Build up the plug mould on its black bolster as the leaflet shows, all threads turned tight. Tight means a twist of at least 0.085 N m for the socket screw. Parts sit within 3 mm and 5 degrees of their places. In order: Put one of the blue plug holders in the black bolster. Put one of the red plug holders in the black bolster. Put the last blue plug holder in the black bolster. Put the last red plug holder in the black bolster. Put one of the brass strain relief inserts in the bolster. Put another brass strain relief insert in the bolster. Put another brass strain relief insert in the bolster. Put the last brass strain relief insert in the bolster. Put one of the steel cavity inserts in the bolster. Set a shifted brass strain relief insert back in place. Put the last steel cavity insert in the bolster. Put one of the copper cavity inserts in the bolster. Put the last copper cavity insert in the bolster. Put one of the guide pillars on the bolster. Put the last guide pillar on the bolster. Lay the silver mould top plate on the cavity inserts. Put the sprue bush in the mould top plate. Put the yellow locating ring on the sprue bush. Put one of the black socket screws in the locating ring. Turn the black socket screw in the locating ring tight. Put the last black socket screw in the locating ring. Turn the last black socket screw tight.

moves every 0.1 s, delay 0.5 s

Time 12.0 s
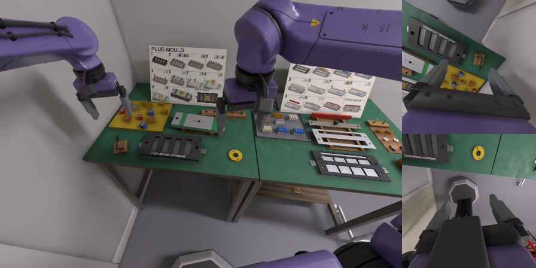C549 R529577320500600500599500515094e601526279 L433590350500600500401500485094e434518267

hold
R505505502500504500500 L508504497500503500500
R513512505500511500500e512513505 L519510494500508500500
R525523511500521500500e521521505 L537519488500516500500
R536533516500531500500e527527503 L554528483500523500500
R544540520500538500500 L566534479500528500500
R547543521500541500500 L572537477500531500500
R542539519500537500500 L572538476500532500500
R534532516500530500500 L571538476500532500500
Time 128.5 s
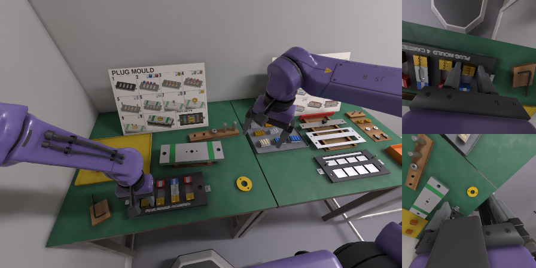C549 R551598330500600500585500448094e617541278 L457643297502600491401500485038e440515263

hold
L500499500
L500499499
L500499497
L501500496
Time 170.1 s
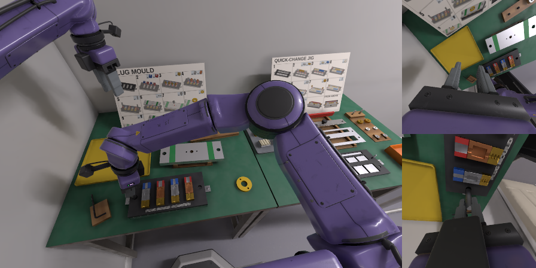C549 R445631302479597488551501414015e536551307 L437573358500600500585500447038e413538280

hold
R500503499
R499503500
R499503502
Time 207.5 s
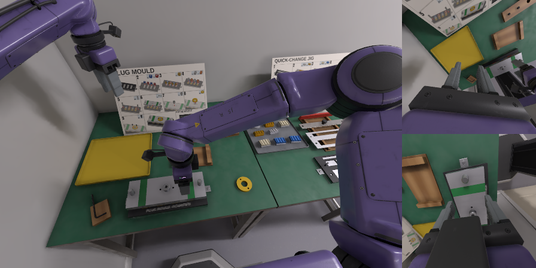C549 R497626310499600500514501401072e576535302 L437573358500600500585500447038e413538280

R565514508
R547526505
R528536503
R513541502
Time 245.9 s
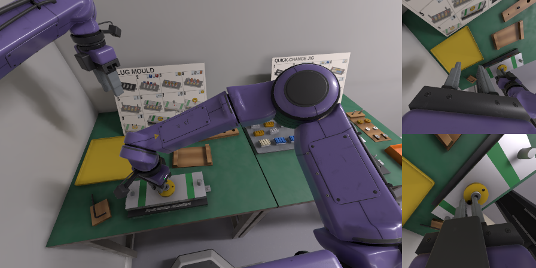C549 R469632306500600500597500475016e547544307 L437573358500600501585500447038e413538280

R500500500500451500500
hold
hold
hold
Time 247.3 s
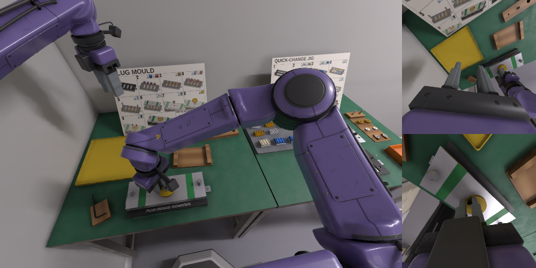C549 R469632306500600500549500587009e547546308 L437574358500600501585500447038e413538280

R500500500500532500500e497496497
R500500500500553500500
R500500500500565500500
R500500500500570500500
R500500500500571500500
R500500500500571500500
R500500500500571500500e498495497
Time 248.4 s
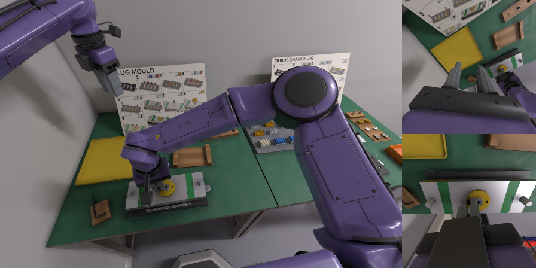C549 R469632306500600500599500512009e547545307 L437573358500600501585500447038e413538280

R500500500500571500500
R501500500500571500500
R501500500500571500500
R501500500500571500500e497493495
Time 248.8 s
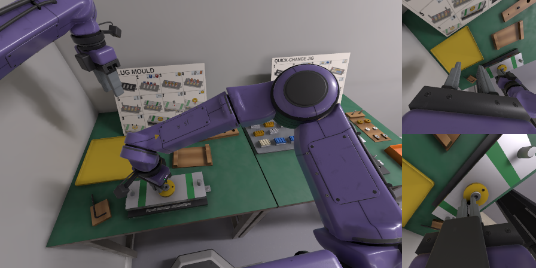C549 R469632306500600500579500438009e546543306 L437573358500600501585500447038e413538280

R501500499500571500500
R501500499500571500500
R501500499500571499500
R501500499500571499500
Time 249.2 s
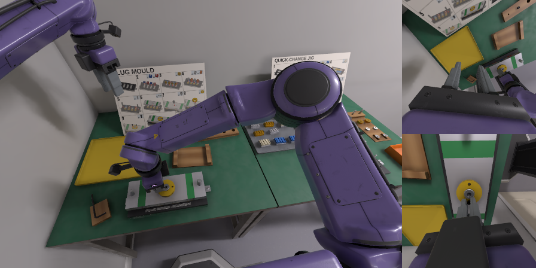C549 R469632306500600500512500401009e545542305 L437573358500600500585500447038e413538280

R500500499499571499500e494492493
R500500499500571500500
R500500499500571500500
R500500499500571500500
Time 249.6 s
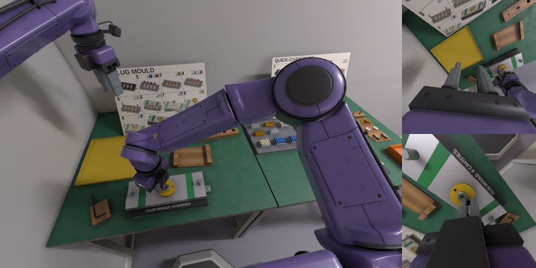C549 R469632306499600500438500421009e544539304 L437573358500600500585500447038e413538280

R500500499500571500500
R500500499500571500500e494490490
R500500499500571500500
R500500499500571500500
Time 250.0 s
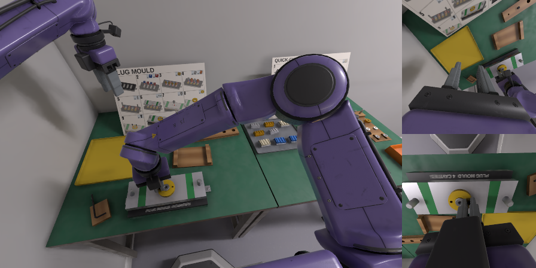C549 R469632306500600500401500488008e542537301 L437573358500600500585500447038e413538280

R500500499500571500500
R500500499500571500500e491488486
R500500499500559500500
R500500499500538500500
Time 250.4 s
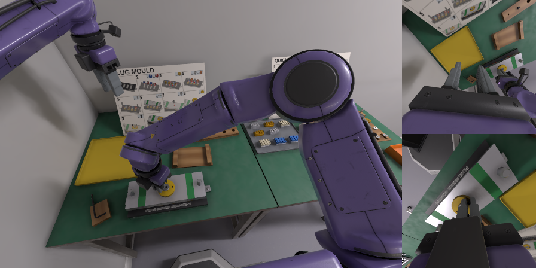C549 R469632306500600500422500562008e541534299 L437573358500600500585500447038e413538280

hold
hold
hold
hold
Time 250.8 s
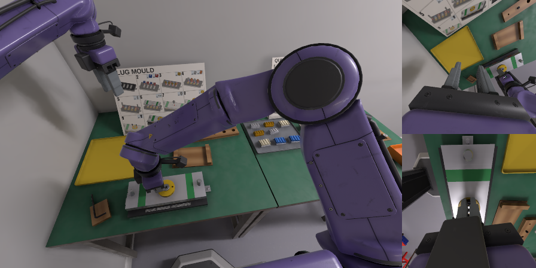C549 R469632306500600500488500599008e538531295 L437573358500600500585500447038e413538280

R500499499500500500510
R500498499500496500507
R500498499500477500500
R500498500500455500500
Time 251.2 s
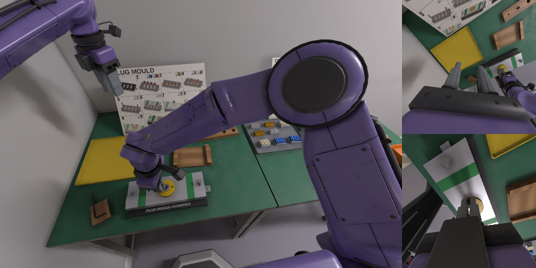C549 R469632306500600500512500599008e537530294 L437573358500600500585500447038e413538280

R500500501499438500500
R500500501499430500500e508511513
R500500501500428500500
R500500500500427500500
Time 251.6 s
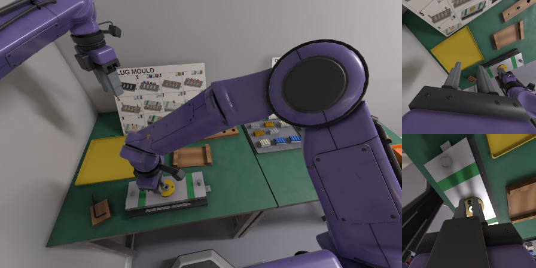C549 R469632306500600500507500600015e538530294 L437573358500600501585500447038e413538280

R500500499500426500500
R500500499500426500500
R500500500500426500500e505508508
R500500500500427500500
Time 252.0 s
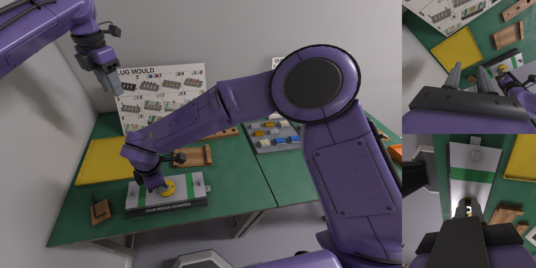C549 R469632306500600500440500580015e541534298 L437573358500600500585500447038e413538280

R500500500500427500500
R500500500500427500500
R500500500500427501500e504506505
R500500500500427501500
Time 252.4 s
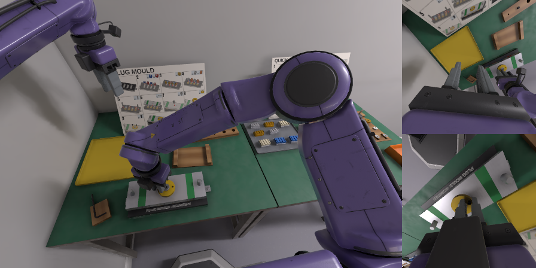C549 R469632306500600500401500511015e543537302 L437573358500600501585500447038e413538280

R500500500500427500500
R500500500500426500500
R500500500500426500500
R500500500500430500500
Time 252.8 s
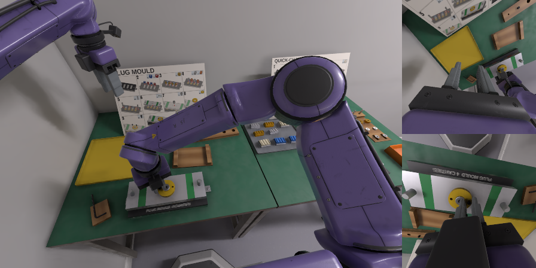C549 R469632306500600500423500436015e544540304 L437574358500600501585500447038e413538280

R501501500500449500500
R500502500
R500502500
hold
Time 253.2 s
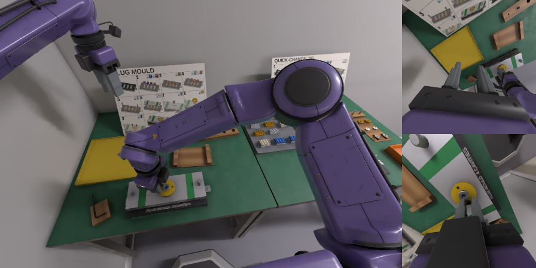C549 R469632306500600500494500400015e545542305 L437573358500600501585500447038e413538280

hold
R500501500500500500484
hold
R500500500
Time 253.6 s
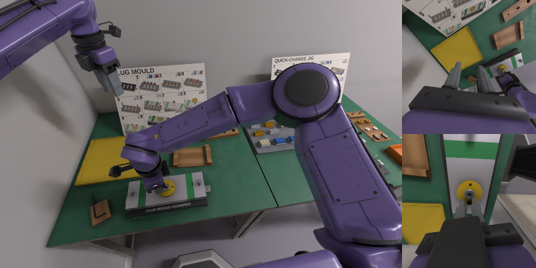C549 R469632306500600500538500407016e546543306 L437573358500600501585500447038e413538280

hold
hold
hold
R500500500500504500500e499497498
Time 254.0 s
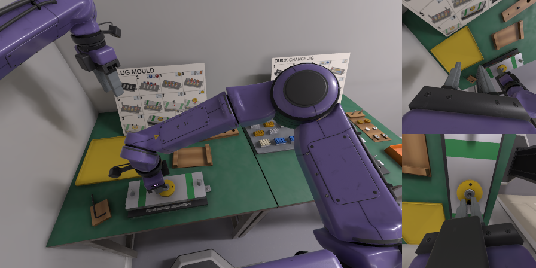C549 R469632306500600500538500408008e546543306 L437573358500600501585500447038e413538280

R500500500500522500500e498496497
R500500500500543500500
R500500500500560500500
R500500500500567500500
R500500499500569500500e497493495
R500500499500570500500
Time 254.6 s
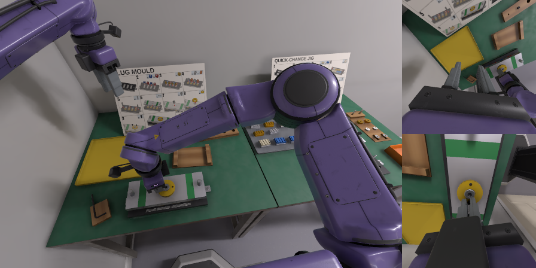C549 R469632306500600500533500406008e545543306 L437573358500600500585500447038e413538280

R500500499500571500500
R500500499500571500500
R500500499500571500500
R500500499500570500500e495492493
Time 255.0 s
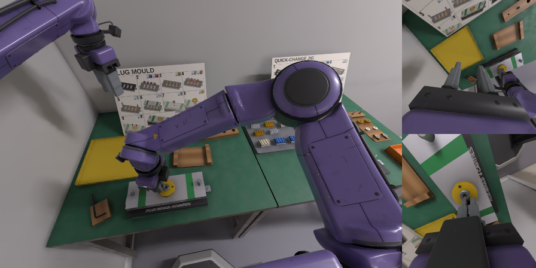C549 R469632306500600500466500406008e545541305 L437573358500600501585500447038e413538280

R500500499500570500500
R500500499500570500500
R500500499500570500500
R500500499500567500500e494491491
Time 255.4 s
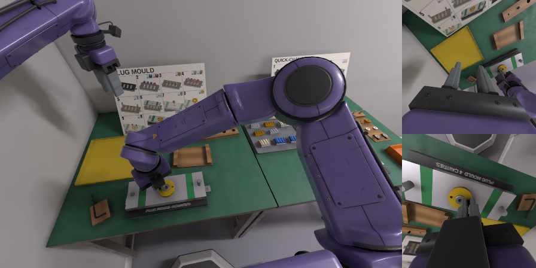C549 R469632306500600500410500457008e544539303 L437573358500600500585500447038e413538280

R500500500500493500500
hold
hold
hold
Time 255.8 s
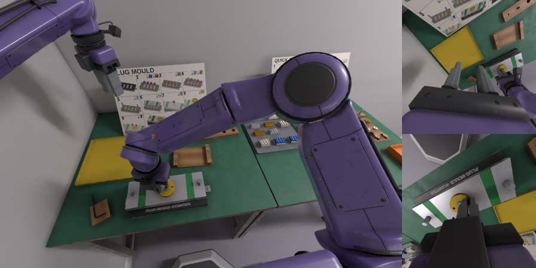C549 R469632306500600500405500533008e542536301 L437573358500600500585500447038e413538280

hold
R500500501500519500500
R500500501500539500500
R500500500500556500500
